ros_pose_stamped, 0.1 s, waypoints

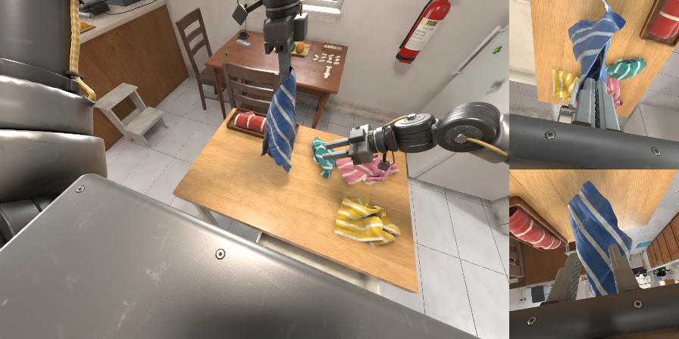R 527 -68 1084, 0 74 -67, -100 0 0, 35. L 531 109 1289, 0 -21 -98, 100 0 0, 2. Base. Camera 115 26 1520, 50 20 -84, 37 -93 0
right_pose: {position: {x: 0.5266, y: -0.0677, z: 1.0845}, orientation: {x: -0.645, y: 0.646, z: 0.289, w: 0.288}}
right_gripper: {position: 0.0354}
left_pose: {position: {x: 0.5305, y: 0.1087, z: 1.2889}, orientation: {x: 0.702, y: 0.705, z: -0.073, w: 0.073}}
left_gripper: {position: 0.0019}
base: {forward: 0.0000, left: 0.0000, turn_left: 0.000}

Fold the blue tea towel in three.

right_pose: {position: {x: 0.5262, y: -0.0682, z: 1.0845}, orientation: {x: -0.648, y: 0.645, z: 0.286, w: 0.288}}
left_pose: {position: {x: 0.5306, y: 0.1092, z: 1.2889}, orientation: {x: 0.702, y: 0.704, z: -0.076, w: 0.077}}
left_gripper: {position: 0.0017}
base: {forward: 0.0006, left: 0.0000, turn_left: 0.000}
